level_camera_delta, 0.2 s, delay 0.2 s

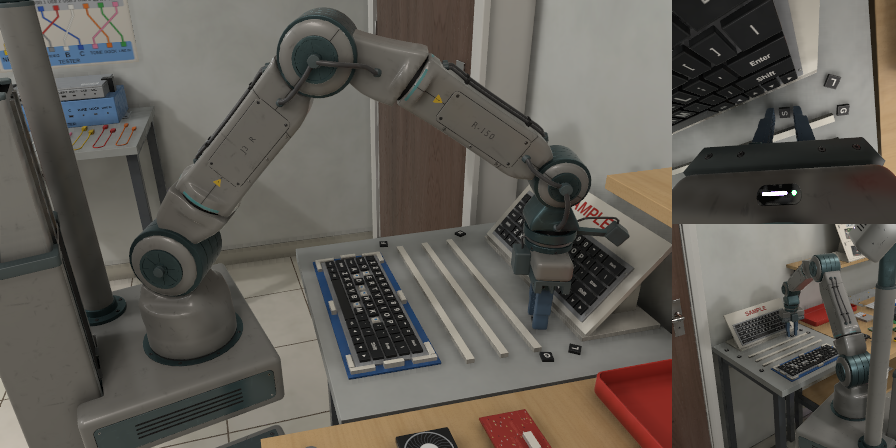R 281 504 691, 0 100 1, -13 1 -99, 26. Base. Camera 518, -2 44 90, 100 5 0

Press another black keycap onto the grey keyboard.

R500500500500500500486 B500500500
